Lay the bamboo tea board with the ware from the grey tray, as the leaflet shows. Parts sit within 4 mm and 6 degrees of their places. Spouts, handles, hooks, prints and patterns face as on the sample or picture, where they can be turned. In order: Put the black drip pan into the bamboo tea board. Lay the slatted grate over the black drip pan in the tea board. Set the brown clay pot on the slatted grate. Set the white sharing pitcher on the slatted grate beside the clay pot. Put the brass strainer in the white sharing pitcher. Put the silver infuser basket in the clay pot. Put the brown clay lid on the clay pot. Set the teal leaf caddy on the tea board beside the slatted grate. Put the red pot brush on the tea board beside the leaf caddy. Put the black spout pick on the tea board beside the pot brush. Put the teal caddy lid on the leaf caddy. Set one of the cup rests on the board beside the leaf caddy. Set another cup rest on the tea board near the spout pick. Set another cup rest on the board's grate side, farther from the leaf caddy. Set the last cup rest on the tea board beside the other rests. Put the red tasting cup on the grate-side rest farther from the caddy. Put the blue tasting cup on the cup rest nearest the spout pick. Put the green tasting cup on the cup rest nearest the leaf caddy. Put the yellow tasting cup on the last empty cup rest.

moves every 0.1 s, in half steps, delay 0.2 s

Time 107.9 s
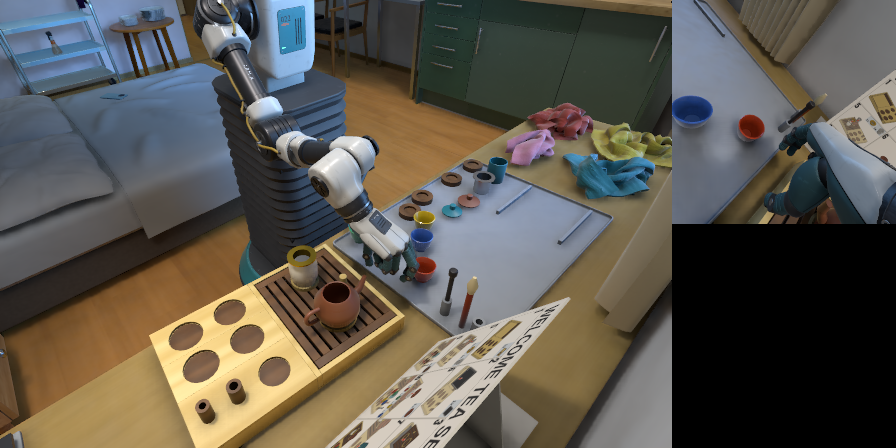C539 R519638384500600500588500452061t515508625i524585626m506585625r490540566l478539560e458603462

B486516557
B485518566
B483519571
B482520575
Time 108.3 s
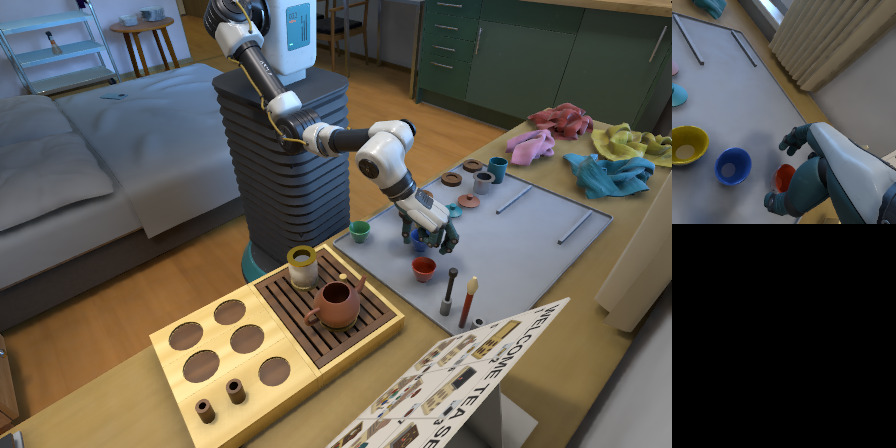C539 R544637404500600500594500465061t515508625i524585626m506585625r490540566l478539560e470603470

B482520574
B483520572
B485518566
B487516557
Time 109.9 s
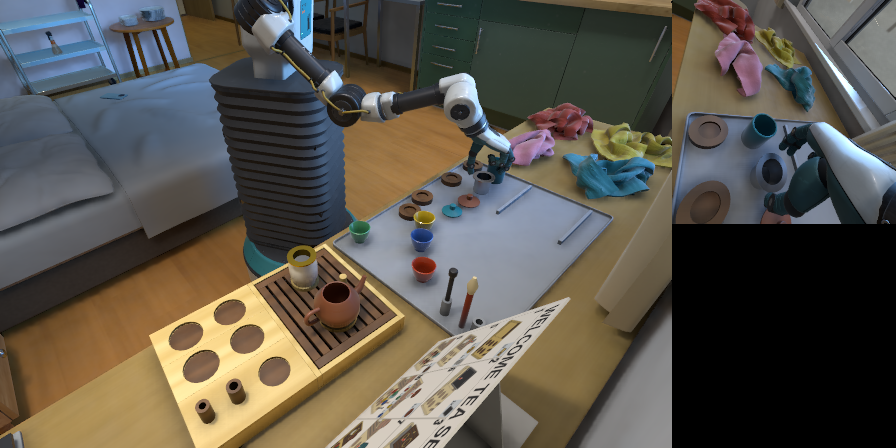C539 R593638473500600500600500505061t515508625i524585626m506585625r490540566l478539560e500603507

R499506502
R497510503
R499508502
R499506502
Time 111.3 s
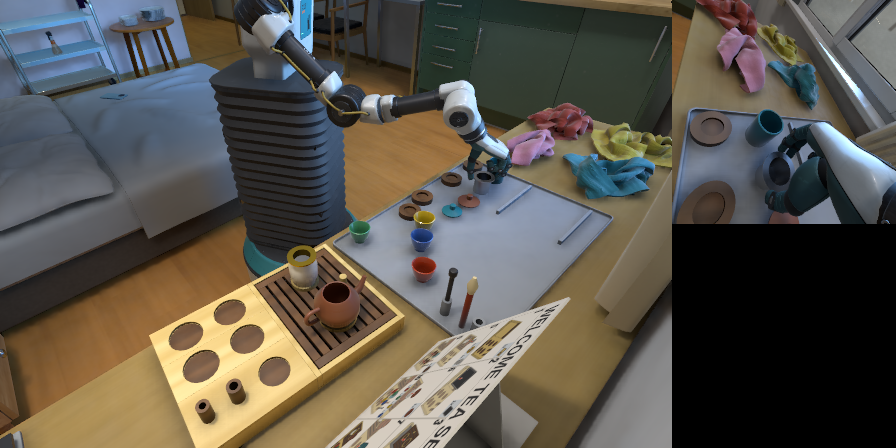C539 R593642474500600500600500505053t515511625i524579626m506579625r490540566l478539560e500604508

Rt501508499m500497499r500500497l501500497
R499494502i499498499
R499478502i500497499m500496499r500500497
R496460501498502501500t500506500i500496500r500500497l500500498
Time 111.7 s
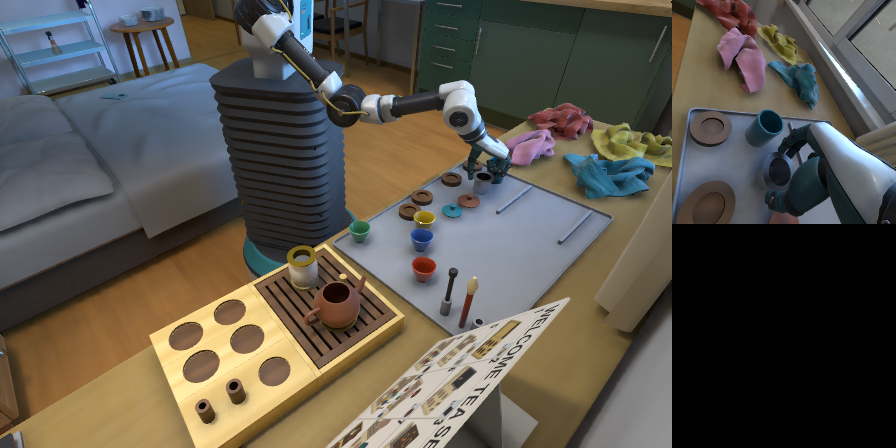C539 R593642474500600500600500505052t515512624i524579626m506579625r490540564l479539558e500604508

R486450487498506501500l500500498
R469452469500512500500r500500497l500500498
R448454443500518500500
R431458427500524500500m500497500r500501498l500501498
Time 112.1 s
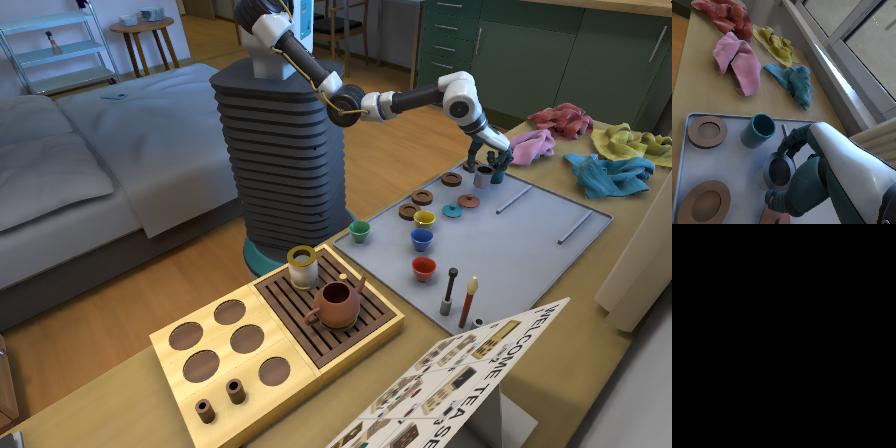C539 R591636472500600500600500502052t515512624i524578626m506579625r490540561l479540555e500603508

R425460418500528500500
R423466419500528500500
R423468419500528500500
R422470417500528500500
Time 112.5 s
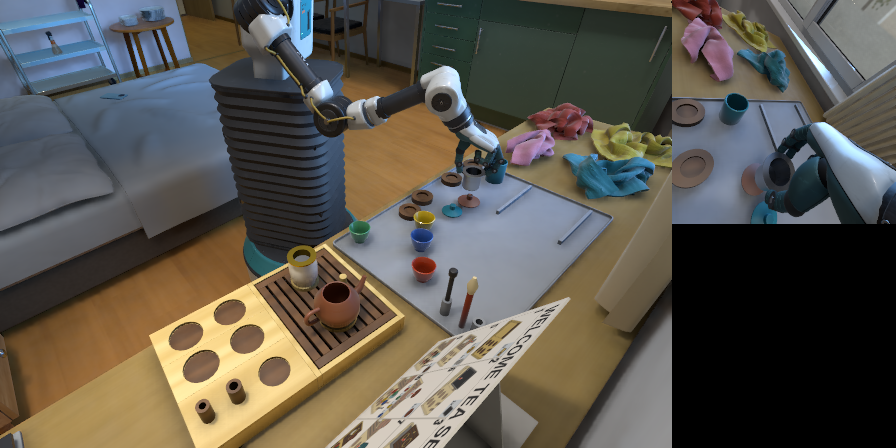C539 R578628457500600500599500485052t515512625i524578626m506579625r490541559l478541553e492607499

R422470415500530500500
R422474415500530500500
R422474415500530500500
R422474415500528500500
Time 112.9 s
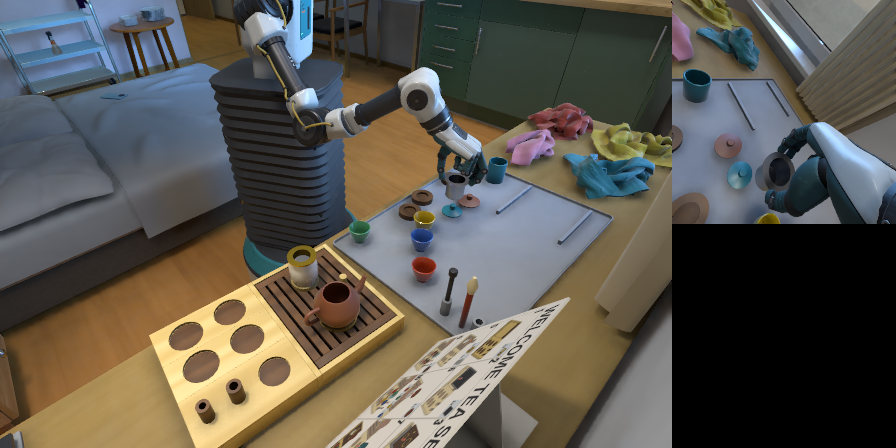C539 R563623440501600500594499465052t515512625i524578626m506579625r490541559l478541553e479608486

R422476417500528500500
R422478417501528502500
R422478415500530500500
R422478415500530500500
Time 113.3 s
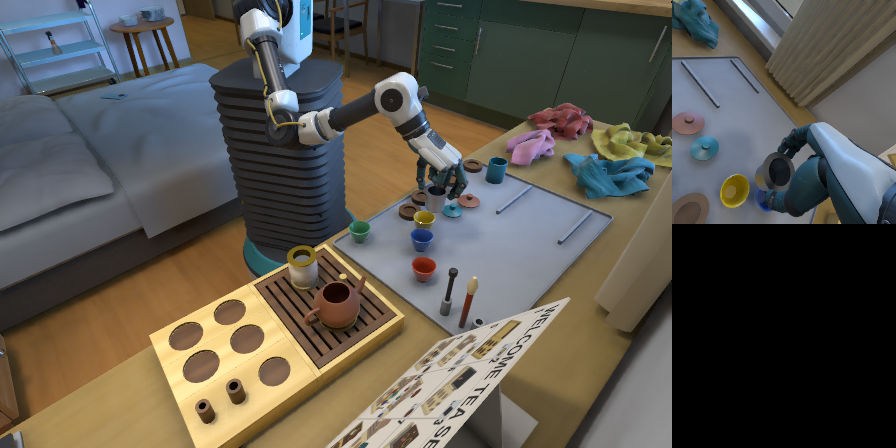C539 R547619422501600500585499447052t515512625i524578626m506579625r490541559l478541553e464603473

R422480415498528501500
R420480416498528501500
R419480414500530500500
R422482415500530500500
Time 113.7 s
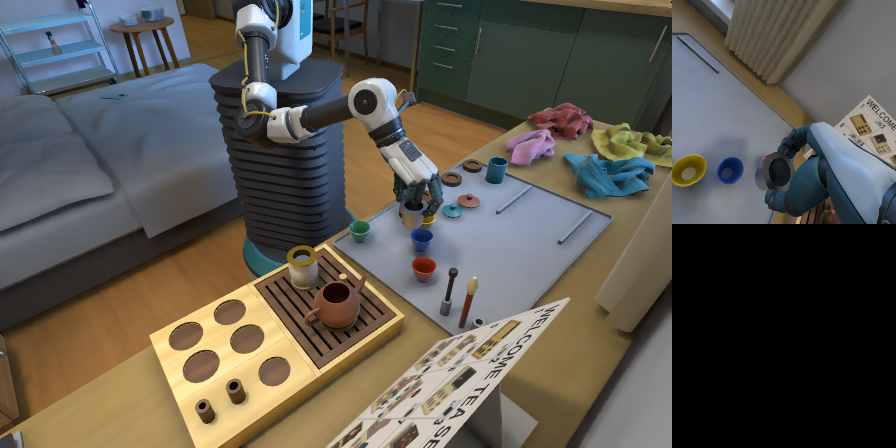C539 R531615404500600500573500431052t515512625i524578626m506579625r490541559l478541553e449594462

R422484415500530500500
R422486415498530501500
R419486414498530501500
R420490416500528500500
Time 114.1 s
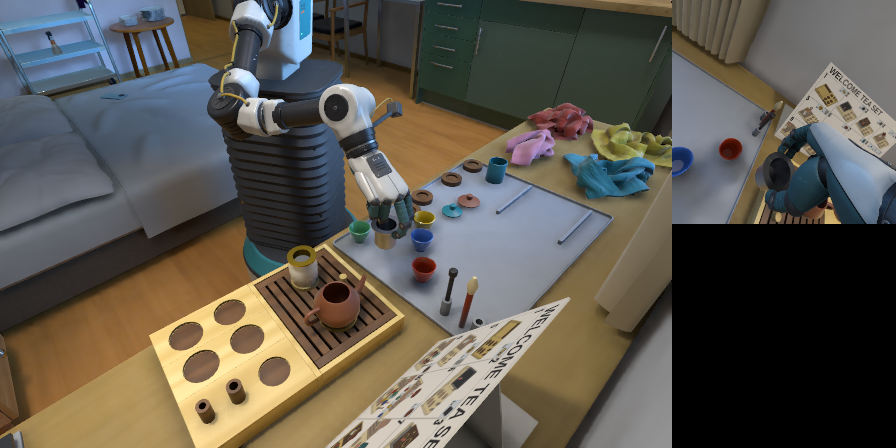C539 R515612386500600500556500417052t515512625i524578626m506579625r490541559l478541553e438583455

R420494418500528500500
R426498422498528501500
R441508441498522501500t499507499i500497499r500501500
R461516463498514501500
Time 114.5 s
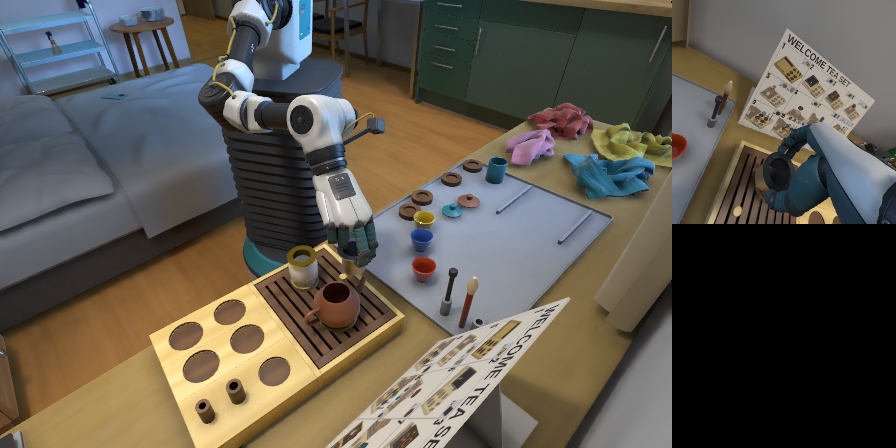C539 R499611369501600500539500408052t515512625i524578626m506579625r490541559l478541553e436576452

R481510484
R493502498
hold
hold
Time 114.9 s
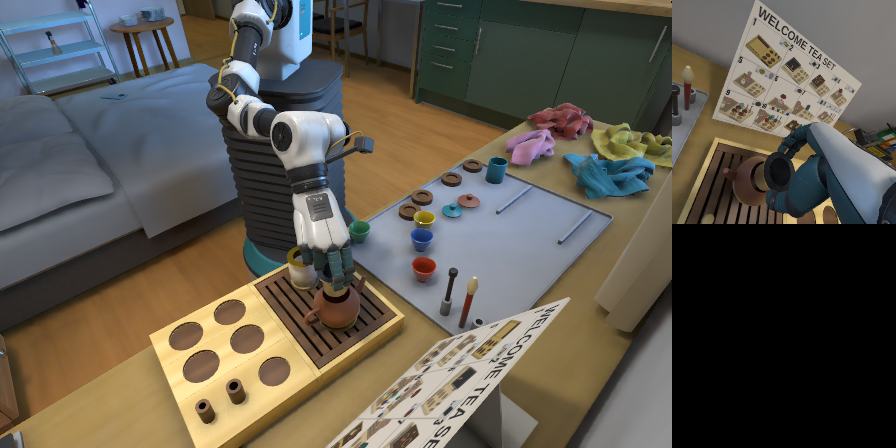C539 R493614361501600500531500405051t514512624i524578625m506579626r490542559l478541553e440577452

R499496504500502500500
hold
R501502504497500503500t501506500
R503510503496500507500
R503524505
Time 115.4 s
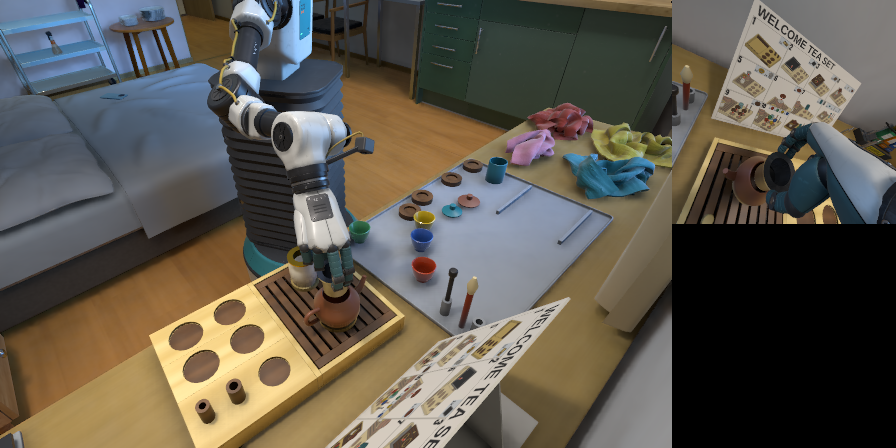C539 R493614361500600500530500405051t514512624i524578625m506579626r490542559l478541553e440577452

R502534506499500502500
R497534505
R497532503
R497526503
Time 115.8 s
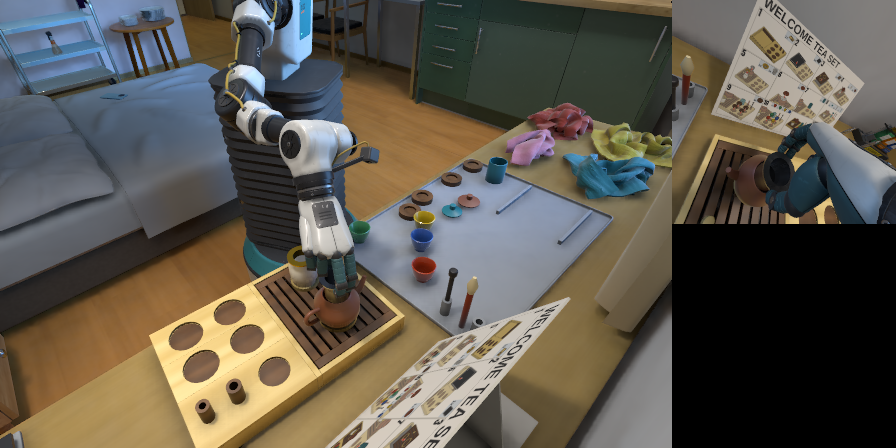C539 R493619361497600498530499405052t514512624i524578625m506579626r490542559l478541553e443580454

R499524504
R497516505
R497510505
R499502502
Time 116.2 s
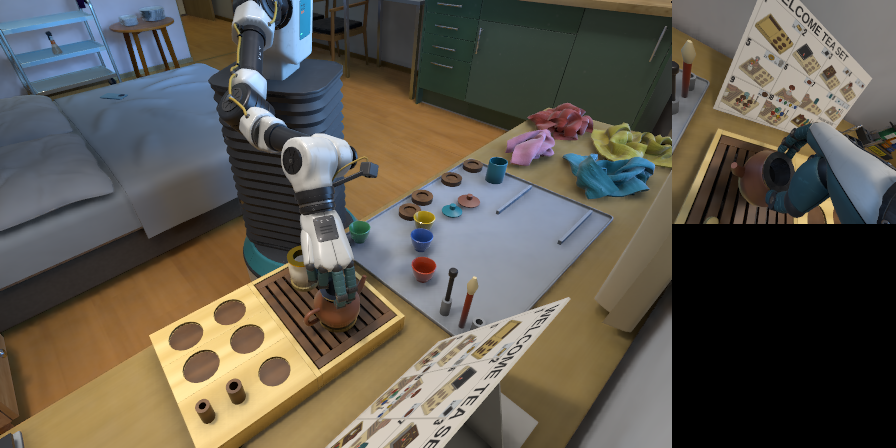C539 R493626361497600498530499405052t515512624i524578625m506579626r490542559l478541553e444583455

R499498504
hold
hold
hold
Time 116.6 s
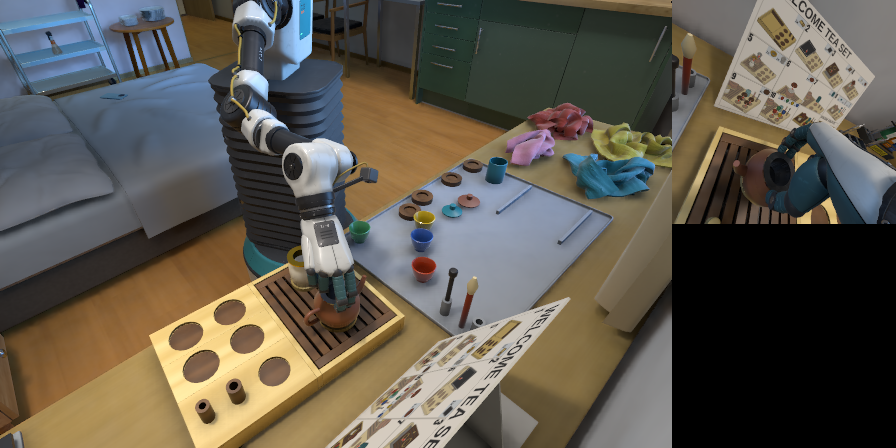C539 R493628361497600497530499405052t514512624i524578625m506579625r490542559l478541553e445584455

Rt501503500i500499500m500498500
Rt500499500i500499500m500499500
Rt500498500i500502500m500502500
Rt500496500i500504500m500505500
Rt500496500i500505500
Rt500498500i500505500m500504500r500500501l500500501
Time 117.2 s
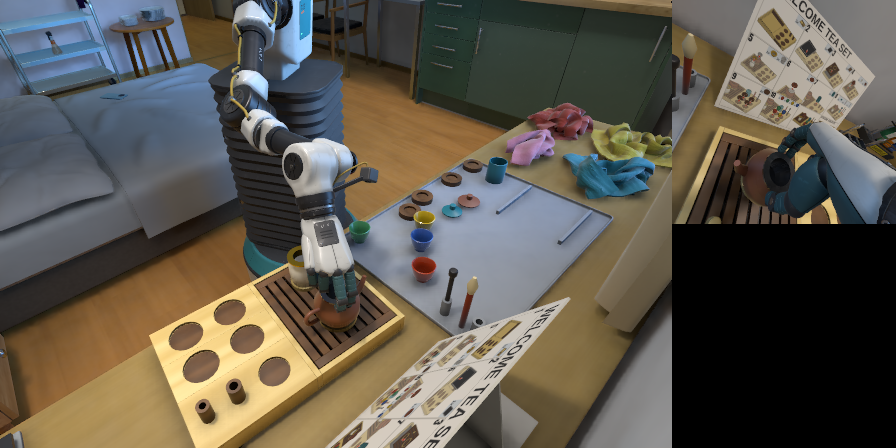C539 R493628361497600498530499405055t515510624i524579625m506580626r490542559l478541553e445584455

Rt500501500r500500502l500500502
Rr500500503l500500503
Rr499500503l500500503
Ri499500500r500500502
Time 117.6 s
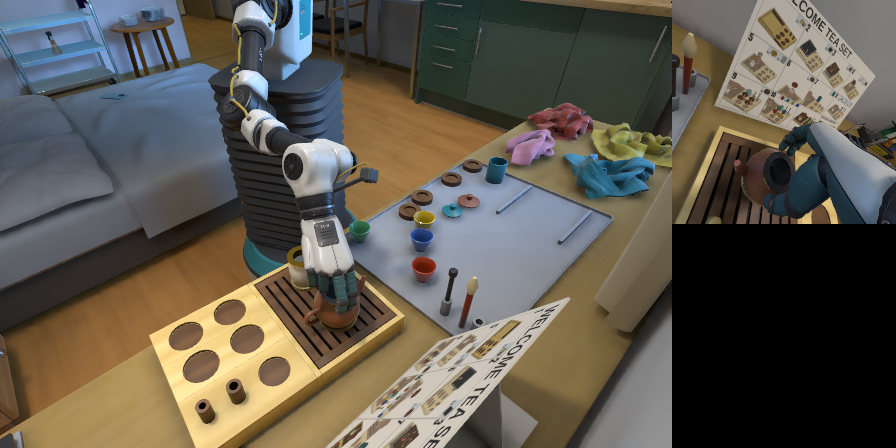C539 R493628361497600498530499405062t515508624i524584625m506585626r490542560l478541555e445584455

R499486504r500500502l500500502
R500472506r500500502
R511462520500492500500
R532466541500482500500r500499501l501499501
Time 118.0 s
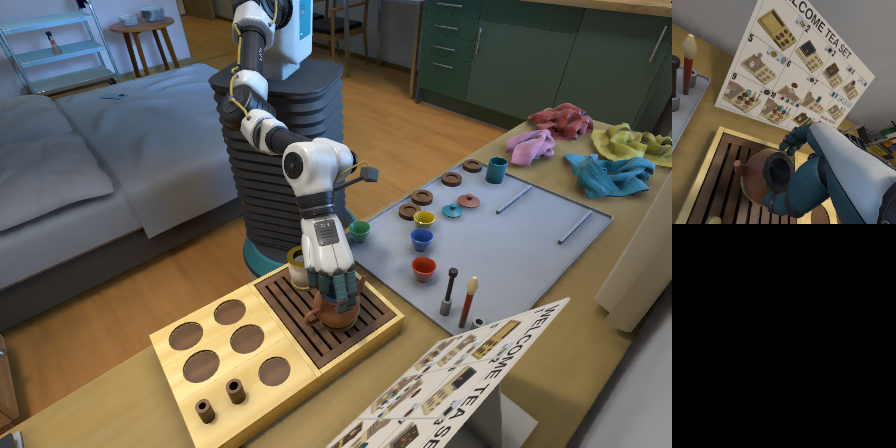C539 R493627361497600498530499405061t515509624i524585625m506585626r490542563l478540558e445584455

R553476567499474498500r500499501
R567488582501468498500
R575496590502464499500r500499501l500499501
R578502591502462499500
